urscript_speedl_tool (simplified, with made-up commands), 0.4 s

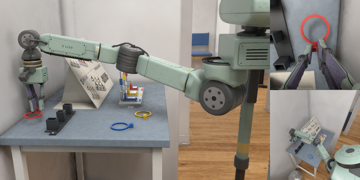R -371 317 978, 0 100 0, -99 0 15, 12. Base. Camera 369, -1 26 97, 100 2 0

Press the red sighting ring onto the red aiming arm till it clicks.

speedl(in_tool([-0.016, -0.088, -0.044, 0.00, 0.00, 0.76]), a=5)
rq_move(255)
set_base([0.000, 0.000, 0.000])
